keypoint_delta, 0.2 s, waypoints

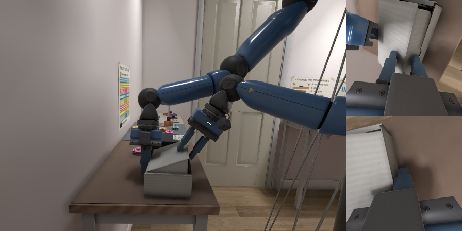R -76 266 535, -1 94 -34, -100 0 2, 0. L 47 197 532, -53 85 1, 85 53 -2, 32. Base. Camera 1077, 1 17 99, 100 -4 0

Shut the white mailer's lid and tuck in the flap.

R500494503496499493496499495 L486497500528507501530523500 B500500500
